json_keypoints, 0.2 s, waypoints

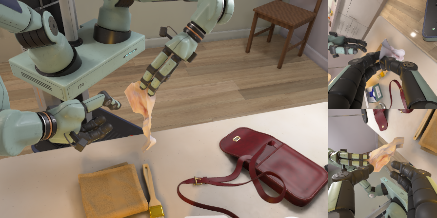R 527 -394 258, 11 89 -43, -34 -38 -86, 44, tips 0 -34 177, 15 32 178, -15 32 178. L 556 -241 272, -32 -63 -71, -19 78 -60, 0, tips 0 6 177, 15 -6 179, -15 -7 178. Camera 959 -828 790, -40 65 -64, 84 54 4
{"right": {"points": [514.1, -501.5, 310.1, 538.4, -382.3, 285.3, 516.6, -406.1, 230.6], "thumb": [0.0, -33.9, 177.0], "index": [15.2, 32.0, 178.4], "middle": [-15.2, 32.2, 178.2]}, "left": {"points": [594.0, -165.6, 357.8, 554.0, -233.0, 266.4, 557.8, -248.6, 278.4], "thumb": [0.0, 6.0, 176.9], "index": [15.2, -5.5, 179.3], "middle": [-15.2, -6.9, 178.1]}}

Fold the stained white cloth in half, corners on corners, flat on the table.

{"right": {"points": [494.2, -501.2, 311.5, 519.1, -384.5, 277.1, 511.4, -416.3, 222.6], "thumb": [0.0, -34.0, 176.9], "index": [15.2, 32.1, 178.4], "middle": [-15.2, 32.1, 178.1]}, "left": {"points": [586.9, -176.8, 364.7, 552.8, -234.6, 264.7, 553.6, -251.1, 276.0], "thumb": [0.0, -16.1, 164.8], "index": [15.2, 14.5, 169.8], "middle": [-15.2, 9.8, 170.0]}}
